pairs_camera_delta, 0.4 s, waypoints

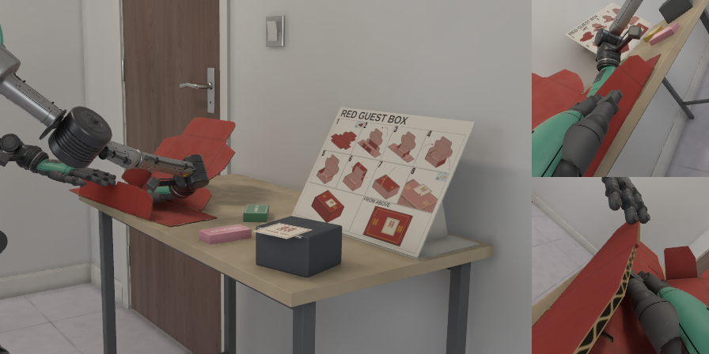R -277 119 1755, -19 89 41, -63 -43 65, 29, tips 55 104 74, 27 143 98, 5 154 102, -17 145 98, -40 123 85. L -473 68 1751, 37 92 12, -92 34 21, 30, tips 56 -104 75, 26 -143 97, 4 -153 102, -19 -149 91, -40 -125 82. Base. Camera 1146, 1 -98 -18

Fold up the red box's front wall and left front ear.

R: position x=+1 y=+16 z=-2 rotation rx=-4.1 ry=+0.2 rz=-2.4 grip=-15 thumb thumb_x=+0 thumb_y=+0 thumb_z=+0 index index_x=+0 index_y=-8 index_z=+8 middle middle_x=+0 middle_y=-18 middle_z=+16 ring ring_x=+0 ring_y=-2 ring_z=+2 little little_x=+0 little_y=-1 little_z=+0 | L: position x=-68 y=+32 z=+13 rotation rx=-1.0 ry=+6.0 rz=-4.7 grip=-1 middle middle_x=+0 middle_y=+0 middle_z=+0 ring ring_x=+2 ring_y=+6 ring_z=+7 little little_x=+0 little_y=+2 little_z=+2 | base forward=+0 left=+0 turn_left=+0.0
